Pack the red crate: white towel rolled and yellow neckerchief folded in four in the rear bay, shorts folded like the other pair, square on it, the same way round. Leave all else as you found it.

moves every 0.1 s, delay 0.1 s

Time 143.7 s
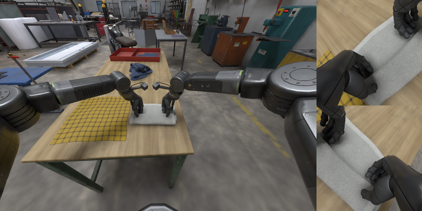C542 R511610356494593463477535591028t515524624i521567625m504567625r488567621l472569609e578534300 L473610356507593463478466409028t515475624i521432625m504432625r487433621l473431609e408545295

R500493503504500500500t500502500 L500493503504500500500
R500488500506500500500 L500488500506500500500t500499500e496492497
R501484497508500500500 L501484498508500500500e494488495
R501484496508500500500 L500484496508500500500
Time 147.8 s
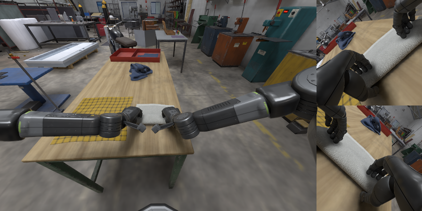C542 R511612343493596528477471593045t515517624i521578625m504578625r488578621l472579609e589533297 L473612344507596528478529407046t515483624i521423625m504423625r487422621l473420609e391550285

Rr500495500 Lr500505500l500505500
Rt500504500i500495500m500495500r500495500l500496500 Lt500496500i500505500m500505500r500505500l500505500
Rt500504500i500495500m500495500r500495500l500496500 Lt500496500i500505500m500505500r500505500l500505500
Rt500504500i500495500m500495500r500495500l500496500 Li500505500m500505500r500505500l500505500
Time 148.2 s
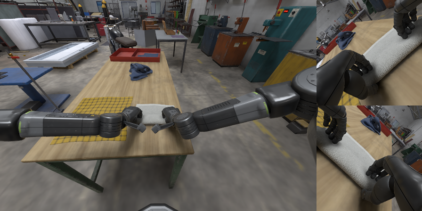C542 R511612343493596528477471593035t515523624i521574625m504574625r488572622l472575609e589533297 L473612344507596528478529407036t515477624i521427625m504427625r487427622l472426609e391550285

Rt500504500i500494500m500495500r500495500l500495500 Lt500496500i500505500m500505500r500505500l500505500
Rt500504500i500494500m500495500r500495500l500495500 Lt500496500i500506500m500505500r500505500l500505500
Rt500504500i500494500m500495500r500495500l500495500 Lt500496500i500506500m500505500r500505500l500505500
Rt500504500i500493500m500495500r500495500l500494500 Lt500496500i500507500m500506500r500506500l500505500
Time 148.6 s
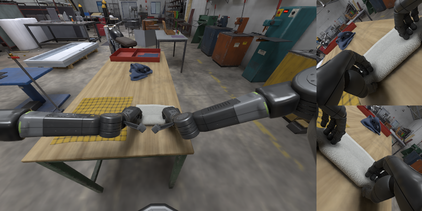C542 R511612343493596528477471593025t515528624i521568626m504568625r488566622l472568610e589533297 L473612344507596528478529407026t515472624i521432626m504432626r487433622l472434609e391550285

Rt500504500i500492499m500494500r500495500l500494500 Lt500496500i500508500m500506500r500506500l500505500
Rt500505500i500491499m500494500r500494500l501494500 Lt500496500i499508499m500506499r500506500l500505500
Rt500505500i500491499m500494499r500494500l501494500 Lt500496500i499509499m500506499r500506499l500505500
Rt499505500m500493499r500494499l500494500 Lt500495500i500509499m500506500r501507499l500505500
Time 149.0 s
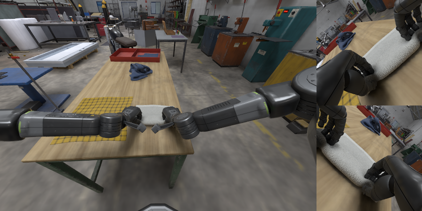C542 R511612344493596528476471593016t516533625i522563626m504563626r488561622l472560610e589533297 L473612344507596528478529407016t515468625i521437626m504438626r487440622l472440609e391550285

Rt499506499i499497499m500493499r500493499l500494500 Lt500495500i500509499m500506500r501506499l500505500
Rt499507499r500493499l500494500 Lt500494499i500504498m500506499r500506500l501505500
Rt500507499m500498499r500494499l500494500 Lt500493499m500507499r500505500l501505500
Rt501517494i499487496m500494497r500497499l500501499 Lt500492499m500502499r500506500l500505500
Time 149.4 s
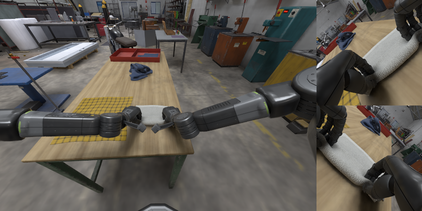C542 R511611344493596528476471593011t515535625i521562626m504560626r487555622l472553610e589533297 L473611344507596528478529407011t515466625i522441627m504441627r487445622l472446609e391550285

Rt503531485i499479492m501489495 Lt500490497i499508498m500504498r500503499l500500499
Rt505541475i499473488m501486493l500503500 Lt502474489i499517494m500510495l500499500
Rt505539477m501486494 Lt504461479i498525490m501514493r500502499l500499500
Lt505460476i498526488m501515493
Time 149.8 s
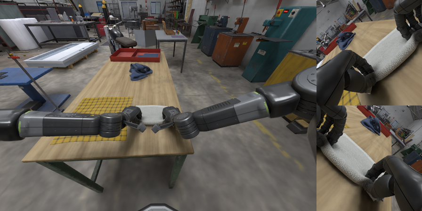C542 R511611344493596528476471593005t516540624i521561626m504560626r487554622l472554609e589533297 L473611344507596528478529407006t516462624i522442626m504441626r487448622l472448609e391550285

Rr500497499
Ri500473488 Li498526488m500515493
R502502499
Rl500499500
Rt505538477m500486494
L498502498
hold
R501501498
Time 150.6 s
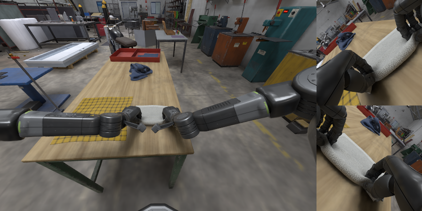C542 R511611344493596528476471593004t516540624i521560626m504560626r487554622l472553609e589533297 L473611344507596528478529407003t515459624i521442626m503442626r487449622l472448609e391549285

L499502499
R501501499
R501501499 L499501499
hold
R501500498
L499501498
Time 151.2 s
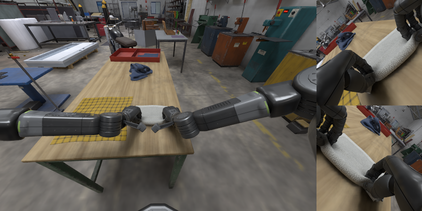C542 R511611344493596528477471593004t516540624i521560626m504559626r487554622l472553609e589533297 L473611344507596528478529407003t515459624i521442626m503442626r487449622l472448609e391549285

R501500499 L498500498
hold
L499501499
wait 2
R502498500492500500500 L499498500493499501500
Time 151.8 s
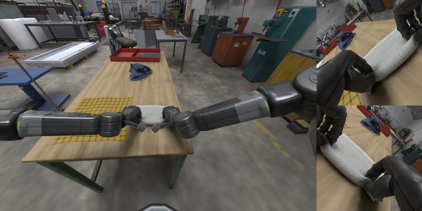C542 R511611344493596528477471593004t516540624i521560626m504559626r487554622l472553609e589532297 L473611344507596528478529407003t515460624i521442626m503442626r487450622l472448609e391549285

R503495502486500500500 L499496502486499501500
R503492504482501500500e501487495 L500493503482500501500e505488503
R502492503482501499500e499490497 L500493502482500500500e510478504
R502491503482500499500m501486494e496489497 L500492502482500500500e511476504
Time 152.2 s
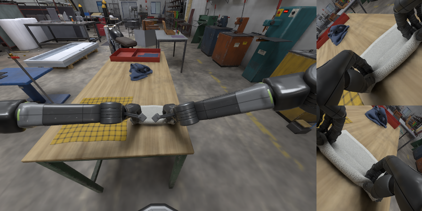C542 R512609344493599510477489597004t516540624i521559626m504559626r487553622l472553609e589528295 L473609344506599510478512403002t515460624i521443626m503443626r487450622l472448609e393545286

R502491503483500500500e493488498 L500490503483499500500i499526488l500501500
R502491506483500500500r501498500 L500491505483500500500
R501491509483500500500 L500491508483500500500
R501490510484500500500 L499491510484500500500t506461477r500501500
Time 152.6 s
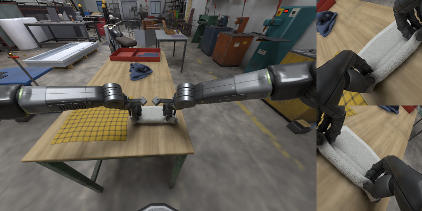C542 R512606345494599486477512597004t516540624i521558626m504558625r487553622l472553609e587524294 L474606345507599487478489403002t515460624i520443626m503444625r487450622l472449609e397538287

R501492509484500500500 L499491509484500500500m502513494
R501492509484500500500 L500491509484500500500
R501492510484500500500t505540476 L500493510484500500500
R501495511485500500500 L500496511484500500500
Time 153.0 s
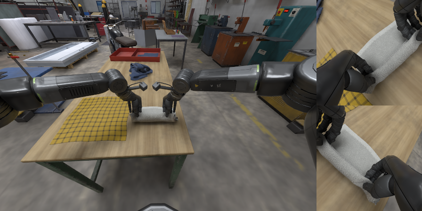C542 R512603348493593465477533592003t516539624i521558626m504558625r488552622l472553609e583528297 L474603348507594465478468408002t516460624i520444626m504444625r487451622l472449609e403538291

R501499512485500500500 L500499512485500500500
R501501513485500500500 L500501513485500500500
R501501513485500500500 L500501513485500500500i499525488
R501501513485500499500 L499501513485500500500
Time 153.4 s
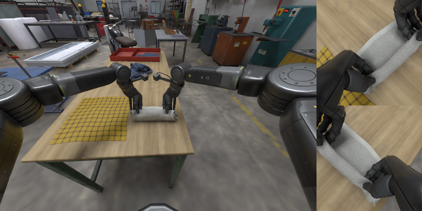C542 R512602353493584446477551583003t516539624i521558626m504558625r488552622l472553609e576535301 L474603353508584446478449417001t516460624i520444626m504445625r487451622l472449609e412542297

R500502512485500499500 L499502512486500501500t505460476
R500504512488500500500 L499504512488500501500
R501506511491500500500 L500506512490500500500
R501505508494500500500 L499507513492500500500
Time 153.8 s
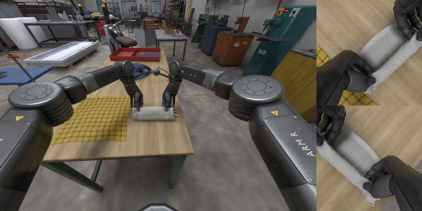C542 R512604357494572431477566571003t516539624i521557625m504557625r488552622l472553609e562544305 L473604357507572431478434428001t516461624i522445626m505445625r487451622l472449609e427547302

R501504504496500500500i498476489 L499506510494500501500
R501502501497500500500 L500504502495500500500e566519500
L501502496e547515499
Le521507499
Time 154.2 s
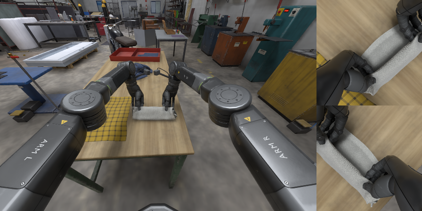C542 R512605360494568427477570567003t516539624i521557626m504557625r488552622l472553609e549551305 L474606361507567426478429434001t516461624i522445626m505445625r487451622l472449609e449554304

hold
hold
hold
hold
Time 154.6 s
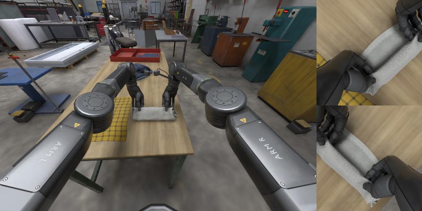C542 R512606360494568427477570567003t516539624i521557626m504557625r488552622l472553609e547552305 L474607361507566425478428434001t516461624i522445626m505445625r487451622l472449609e455556304

R501500499502500500500 L499499500503500501500e474490502
R501500500505500500500 L499499500506500501500e454481502
R501500501507500500500 L498498498508499500500
R502500502508500500500 L499499498509499500500
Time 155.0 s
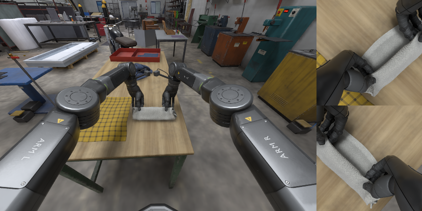C542 R512606361494570429477568569003t516539624i521557626m504557625r488552622l472553609e550551305 L473607362506569428478430432001t516461624i522445626m505445625r487451622l472449609e445552304

R502502503510500500500 L499499500511499500500
R502503503510500500500 L500500501511500500500
R502502502508500500500 L499500501509500500500
R501502501506500500500i498475488l500499500 L499502501507500500500
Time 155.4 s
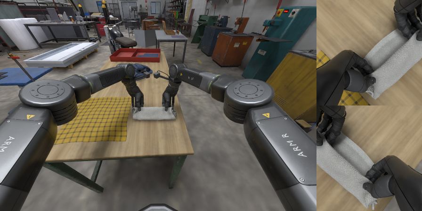C542 R512608363494579439476558578003t516540624i521558626m504557626r488552622l472553609e560547306 L473608363507579439478441422001t516460624i522444626m504445625r487451622l472449609e431546303

R501501501506500500500r500499499 L499502502507499500500
R501502501506500500500 L499501501507499500500
R501501501506501500500 L500501501506500500500
R501501501505500500500r500499500 L500501500504500500500
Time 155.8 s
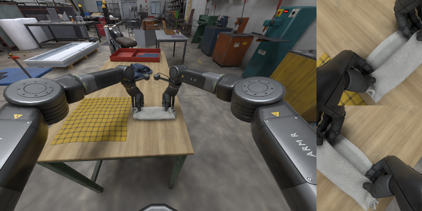C542 R512609364494583445476553582003t517540624i522558626m504558626r488551622l472552609e564545305 L473609364507583445479448417001t516460624i522444626m504444625r487451622l472449609e426544302

R501500500503500500500
L500499499501500500500
hold
hold
R501499500501500500500t504539478i497476489 L499499500501500500500t504461477
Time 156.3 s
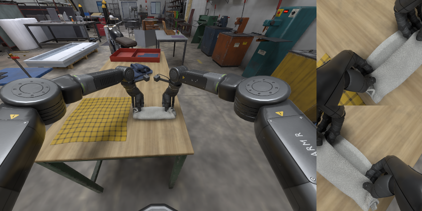C542 R512610365494585448477549584003t517540624i522558626m504558626r487551622l472552609e566544305 L473610364507585448479451416001t517460624i522444626m504444626r487451622l472449609e425544301

R501499501502500500500t502526487i498484493m501493496r500504500l500505500 L499499501502500500500t502473486i498515493m500506496r500495501l499495501
R502499502503500500500t499503497i499499498m500502498r500511500l500511500 L500499502503500500500t500497497i499500498m500496499r500489500l499488501
R502498502503500500500t498488500i499508499m500508499l500513500 L500498502503500500500t499512500i500490499m500490499r500486500l500485500
R501498501503500500500t498486501i499508500m500508500r500511500 L500498502503500500500t499514501i500490500m500490500r501491499
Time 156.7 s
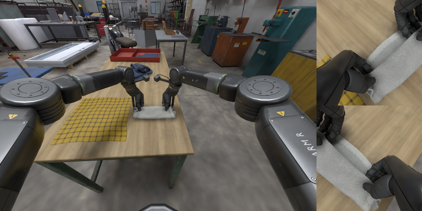C542 R512610366494587451477547585007t517538623i522560626m504561625r487559622l472560609e566544305 L473610365507587451479453414006t516461623i521441626m504441625r487443622l471441610e424544301

R500498501503500500500t498487501i499507500m500507500l501507500 L500498501504500500500t498514501i500491500m500492500r501492500l501493499
R500499501504500500500i500503500m500502500 L500499501504500500500t499507501i500497500m500497501r500495500l501496500
R500499501504500500500t500499500i500500499 L500498501504500500500t500501500m500500501
R500498503504500500500i500499500m500499500 L501498502504500500500t500498500i500502500m500501500
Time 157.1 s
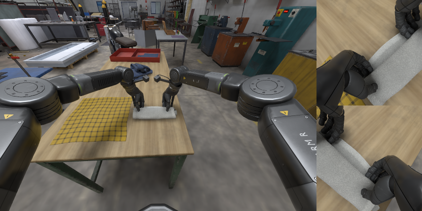C542 R512610367494589455477543587028t515525624i521568625m504568625r487567622l473569609e568543304 L473610367507589455479457412029t515476624i521432625m504432625r488433622l472431609e423543301

R500498504504500500500t500502500r500499500l500499500 L501498504504500500500i500501500
R500499505504500500500t501507499i500498500r500496500l500496500 L500499505504500500500
R501499505504500500500t501511498i500495499m500498500 L500499506504500500500
R501498506504500500500t500499500i500500501m500499500r500502500l500502500 L500498507504500500500
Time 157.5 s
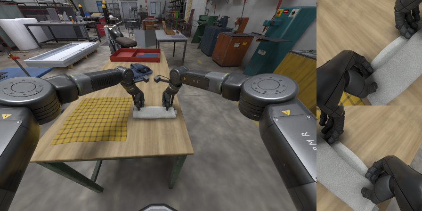C542 R512610369494591459477539589025t515527624i521567625m504567625r487566622l473568609e568542304 L473610369507591459479461410026t515474624i521433625m504433625r487432622l473431609e422543300

R500496506505500500500i500502500 L500496506505500500500
R500491503507500500500i500502500m500501500 L500491503507500500500
R500486499509500500500i500501500 L500486499509500500500
R500482496510500500500 L500483496510500500500
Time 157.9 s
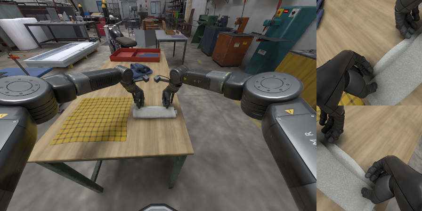C542 R512608371494594467477531592025t515527624i521566625m504567625r487567622l473569609e569541304 L473608371507594467479469407026t515473624i521433625m504433625r487432622l473431609e421542300

R500483495510500500500 L501483495510500500500
R501483496510500500500e510481493 L500483495510500500500e490483492
R501485496509500501500 L500485496509500500500
R500490497506500501500 L500489497506500500500
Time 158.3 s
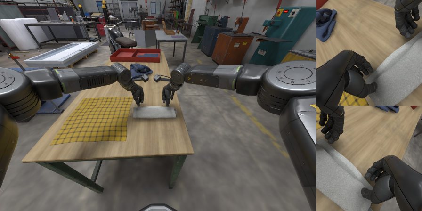C542 R512602371494598481477517596025t515527624i521567626m504567625r487568622l473569609e574534301 L473602371507598481479483404026t515473624i521433625m504433625r487432622l473431609e415535297

R500496497
hold
hold
hold
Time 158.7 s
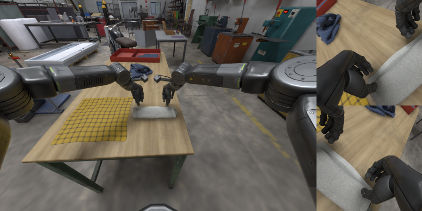C542 R512600371493598484477514596025t515527624i521567626m504567625r487568622l473569609e576531300 L473600371507598484479486403026t515473624i521433625m504433625r487432622l473431609e414533295

hold
hold
R500498499 L500498498
R500498499
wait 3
R500500496501500500500t500494500i500506500m500506500r500506500l500506500 L501500497501500500500t500506500i500494500m500494500r500494500l500494500
